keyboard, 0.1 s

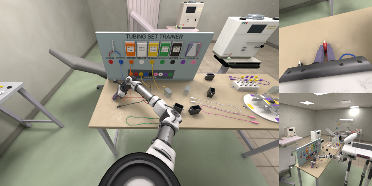R -205 611 560, -67 74 -2, -3 0 100, 11. Base. Head 0 45. Camera 626, 0 71 71, 100 0 0

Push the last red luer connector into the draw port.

> r15 x11
